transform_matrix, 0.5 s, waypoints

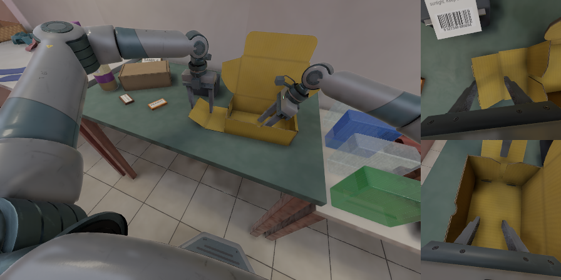R 640 -45 18, 0 43 -90, 100 1 0, 64. L 649 226 40, 0 -4 -100, 2 -100 4, 77. Base. Head 17 49. Camera 126 24 464, 62 19 -76, 30 -96 0
right matrix: -0.011 1.000 -0.001 0.640 0.904 0.011 0.427 -0.045 0.427 0.004 -0.904 0.018; gripper: 0.064
left matrix: 1.000 0.016 -0.001 0.649 0.016 -0.999 -0.044 0.226 -0.001 0.044 -0.999 0.040; gripper: 0.077
base: 0.000 0.000 0.000
head: 0.301 0.859

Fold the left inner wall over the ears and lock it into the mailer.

right matrix: -0.012 1.000 -0.004 0.638 0.907 0.012 0.421 -0.043 0.421 0.002 -0.907 0.000
left matrix: 1.000 0.011 0.000 0.650 0.011 -1.000 -0.007 0.190 0.000 0.007 -1.000 0.069; gripper: 0.014
